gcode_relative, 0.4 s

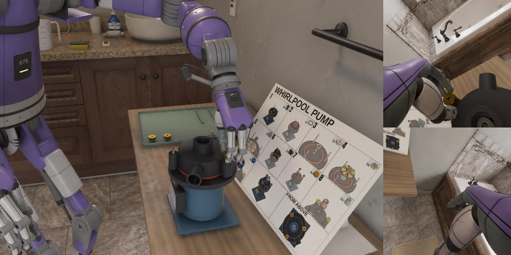R 392 -344 222, 0 0 -100, 100 0 0, 96, tips 15 -12 123, 21 106 124, 4 106 125, -13 107 122. L 610 44 205, 0 0 -100, -73 69 0, 27, tips 15 -25 124, 24 -66 125, 7 -67 125, -10 -44 55. Base. Camera 828 -572 596, -40 80 -45, 89 45 1

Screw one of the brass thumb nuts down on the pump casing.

T2 G91 G1 X0.7 Y0.4 Z0.2 A0.0 B0.4 C35.4 S28.9
T2 M100 (index) 0.1 -3.1 -0.3
T2 M100 (ring) 0.0 2.9 6.5
